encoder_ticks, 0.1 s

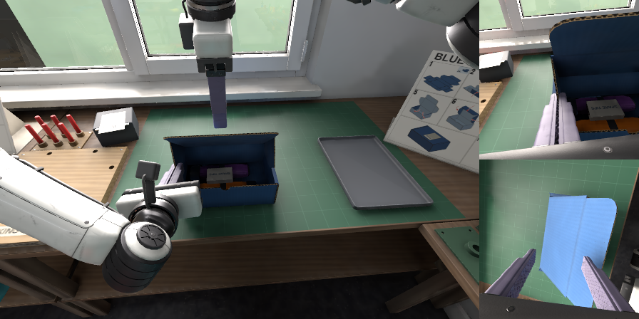R joints 113 7 -89 70 -82 95 -26, 534 3 1018, 24 0 -97, -97 0 -24, 80. L joints 103 23 -128 133 -164 95 131, 506 110 871, 92 2 -38, 4 -100 5, 2. Torso joints 255. Base. Head -5 43. Camera 152 -7 1229, 72 -6 -69, -8 -100 0
3338,2123,1038,2844,1116,3133,1748,80,3223,2310,588,3565,181,3125,3540,2,255,0,0,2048,1995,2542

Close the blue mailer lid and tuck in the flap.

3334,2147,1037,2915,1116,3125,1800,80,3224,2309,591,3561,191,3121,3536,0,255,0,0,2048,1995,2542
